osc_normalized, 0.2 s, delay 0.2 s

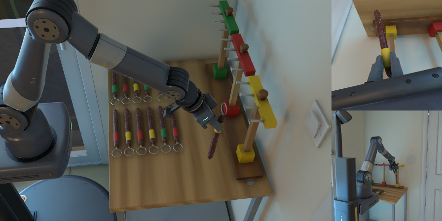R 648 -86 237, 59 -2 -81, -17 97 -15, 17. Base. Camera 412 -746 1078, 8 65 -75, 99 -11 1

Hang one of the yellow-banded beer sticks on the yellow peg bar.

[0.100, -0.013, 0.033, 0.082, -0.091, -0.083, 0.73, 0.000, 0.000, 0.000]
